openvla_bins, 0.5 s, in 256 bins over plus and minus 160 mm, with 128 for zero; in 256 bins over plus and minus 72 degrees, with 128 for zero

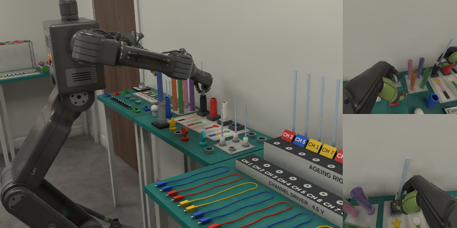R 145 -109 1862, 1 70 72, 100 -8 6, 6, tips 15 32 124, 15 61 125, 7 45 63, -10 43 56, -22 42 51. L -59 -205 1979, 37 92 -11, -77 23 -59, 21, tips 15 -21 124, 15 -72 125, 6 -43 74, -9 -40 66, -21 -39 60. Base. Camera 1352, -6 -95 -31

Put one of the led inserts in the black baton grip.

129 134 130 128 128 128 0 128 128 128 128 128 128 128 128 128 128 128 128 128 128 128 128 128 128 128 128 128 56 128 128 128 128 128 128 128 128 128 128 128 128 128 128 128 128 128 128
